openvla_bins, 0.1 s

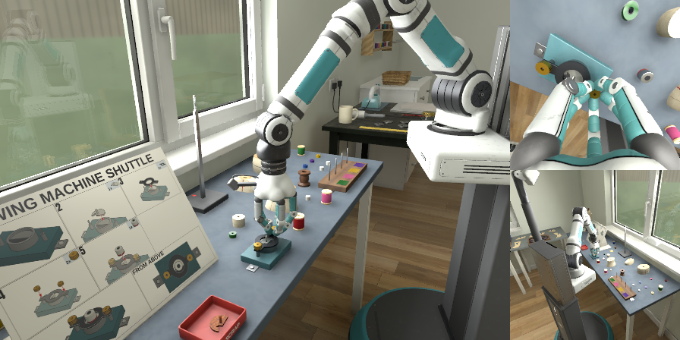R 48 142 905, 3 94 35, 81 -22 54, 15, tips 0 -14 147, 13 -8 147, 8 14 147, -12 12 147, -15 -6 147. Base. Camera 506, -3 -94 -35

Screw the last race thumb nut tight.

128 128 128 128 91 114 26 128 127 128 129 128 128 128 128 128 127 128 127 127 127 128 128 128 128
